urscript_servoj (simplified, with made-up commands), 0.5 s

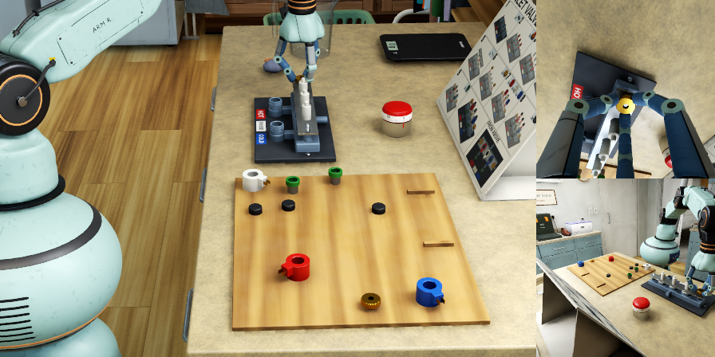R joints 46 61 40 6 73 51, 473 -496 937, 1 0 -100, -14 -99 0, 23, tips 0 -19 146, 17 9 146, -18 9 146. Torso joints 287. Base. Camera -1285 -414 1697, 87 0 -50, -1 -100 -2
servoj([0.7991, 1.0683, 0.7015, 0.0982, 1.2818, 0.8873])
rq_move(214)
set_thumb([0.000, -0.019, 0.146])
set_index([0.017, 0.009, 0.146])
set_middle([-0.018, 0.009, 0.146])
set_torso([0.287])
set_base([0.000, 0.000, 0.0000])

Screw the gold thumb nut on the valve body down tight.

servoj([0.8011, 1.0599, 0.7145, 0.0934, 1.2700, 0.5504])
rq_move(199)
set_thumb([0.000, -0.024, 0.147])
set_index([0.021, 0.011, 0.146])
set_middle([-0.021, 0.011, 0.146])
set_base([0.000, 0.000, 0.0001])
